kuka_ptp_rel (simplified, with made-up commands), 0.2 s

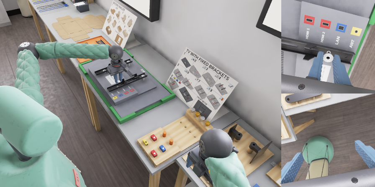R joints 103 68 -79 133 -70 103 -112, 518 -293 290, 0 0 -100, 0 -100 0, 110. L joints 100 82 -98 120 92 -90 -52, 609 496 126, 0 0 -100, -100 0 0, 21. Torso joints 574. Camera 161 -462 1019, 39 61 -69, 84 -54 0

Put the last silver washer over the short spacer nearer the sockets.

R: PTP_REL {A1 -0.05, A2 -0.01, A3 -0.03, A4 -0.08, A5 -0.05, A6 -0.01, A7 -0.08}
L: PTP_REL {A1 -1.16, A2 0.85, A3 -0.35, A4 -0.17, A5 -0.96, A6 1.11, A7 -1.01}
L: GRIP(16.1)
